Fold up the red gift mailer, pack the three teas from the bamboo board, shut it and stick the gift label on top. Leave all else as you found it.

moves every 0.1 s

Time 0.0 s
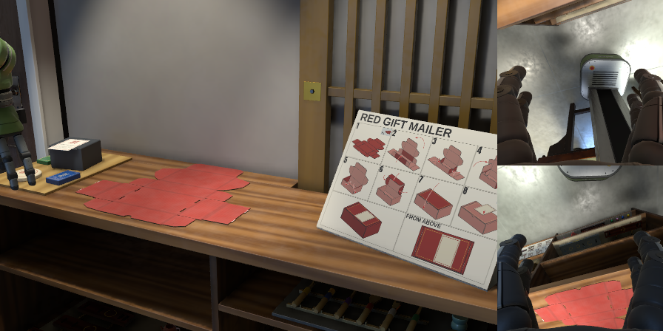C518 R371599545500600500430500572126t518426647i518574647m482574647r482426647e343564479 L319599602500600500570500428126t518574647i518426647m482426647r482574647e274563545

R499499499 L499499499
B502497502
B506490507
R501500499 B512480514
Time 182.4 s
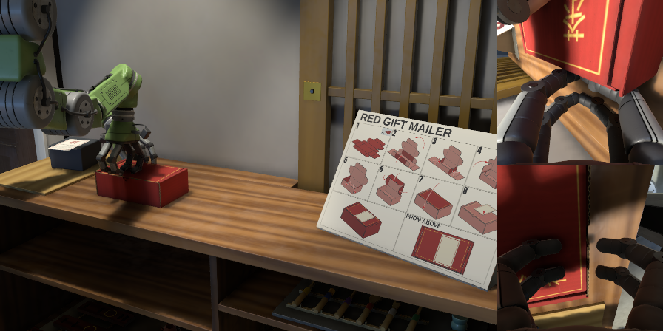C518 R413627623492599485454483413037t518473629i518526629m482526628r482473628e401569557 L425631658564564458443577530000t518505646i518495645m482494646r482504645e343565624

Lt500500499i500501499m500502499r500499499
Lt500495497i500508496m500508496r500492496
Rt500502501i500501502m500501502r500499502 L499499500t500491495i500514493m500515492r500486492
R499493499t500505501i500497502m500497502r500503502 L495493508502501501500t500494497i500509496m500510495r500491495
R499483499m500497502r500503502 L490485518504502503500t500505500i500496499m500497499r500504499
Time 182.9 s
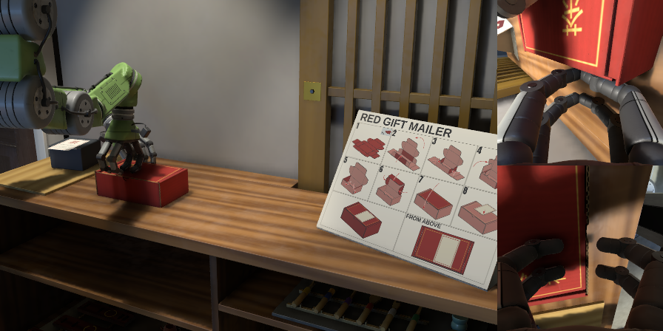C518 R413625623492598485454483413033t518476630i518525630m482525630r482474630e401568557 L423629661563566459443575532000t518506645i518494645m482494645r482505645e343564624

R500477499500501500500t500504501i500496501m500496501r500504501 L481474517508502506500t500514501i500486501m500487501r500514501
R501478498i500495500m500496500r500504500 L472465509512501509500t500514502i500485502m500486502r500515502
R505481497500503500500t500502500i500495500m500495500r500505500 L468465501513497510500t500510501
R511484496501507500500t500502500i500495500m500495500r500505500 L469468496511491507500e478518469
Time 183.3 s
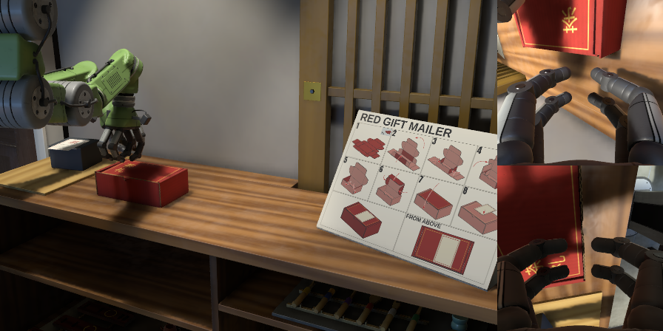C518 R414616622492599485451483415024t518479631i518519631m482520630r482479630e402563556 L412616665555579472433562542024t518521647i518480647m482481647r482520647e337565618

R518489494501511500500t500503500i500495500m500495500r500505500e504497501 L472477492507484502500m500498500e474522464
R524493493501514500500t500503500i500495500m500495500r500505500 L476486489503478497500
R528496493501516500500t500503500i500495500m500495500r500505500 L479491487501474494500
R529497492500517500500t500503500i500495500m500495500r500505500 L480492485501472492500
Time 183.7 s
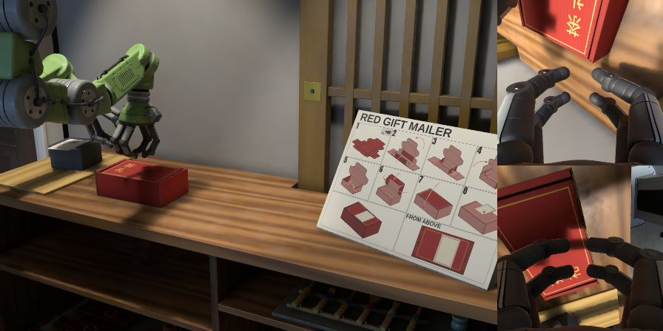C518 R425613620488599489434484427015t518483631i518514631m482514630r482485630e405562555 L402610661564577497425563521026t518521646i518479647m482480647r482521647e325575600

R529497492500517499500t500504500i500495500m500495500r500505500 L479491485501472492500
R528496492501517499500t500504500i500495500m500495500r500505500 L479491485501472492500e472517452
R528497492502517499500t500504500i500495500m500495500r500505500 L480491485502472492500
R529497491501517499500t500504500i500495500m500495500r500505500 L481491485502472492500
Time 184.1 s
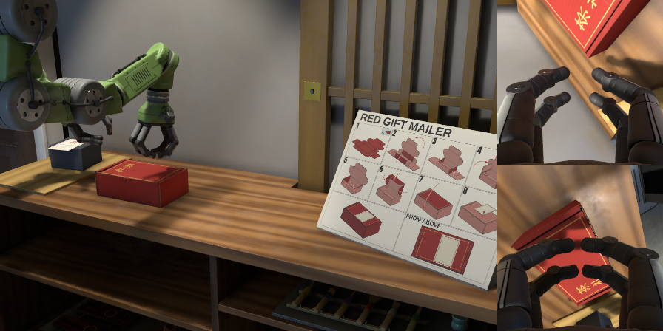C518 R437612617487599493417485446004t518488631i518508631m482509631r482491630e409561554 L393606656567569527430571492026t518521646i518479647m482479647r482521647e312582579

R529496492501517499500t500505500i500495500m500495500r500505500 L481491486502472492500
R528497492501517499500t500505500i500497500m500496500r500504500 L480492486501471493500
R528497492501517499500t500505500 L479493487501472493500
R528497492501517499500t500500499m500498499r500501499 L477494490502473492500
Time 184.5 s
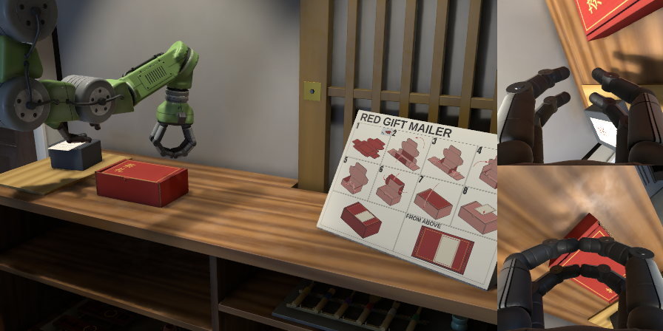C518 R450611614486599498406486469000t518493632i518506631m482506632r482493631e414560553 L384602652557562554447578467026t518521646i518479647m482479647r482521647e301582563

R528497492501517500500t500502498i500495497m500495497r500505497 L472498496503475493500
R528496492501517499500 L466503504502477494500
R528496492501518499500r500505498 L460510511502479494500
R528496492501517499500 L454515518502481495500
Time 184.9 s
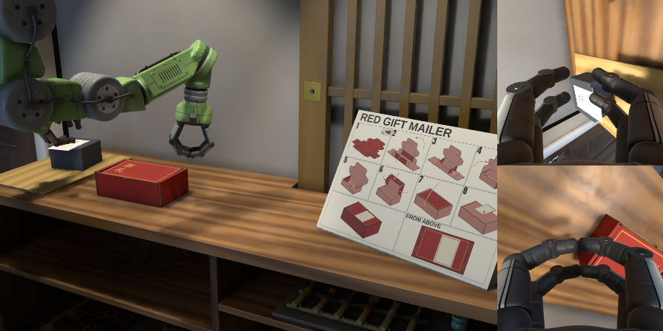C518 R463610611486599503401486494000t518492631i518504631m482506631r482494631e419559552 L369604655542556572467583455026t518521646i518479647m482479647r482521647e292581555

R528497492501517499500 L451517522501482496500
R528497492501517499500r500504498 L449518523501482496500
R522497494501513499500m500496498 L460515517501486497500
Ri500497498 L479508508501493499500
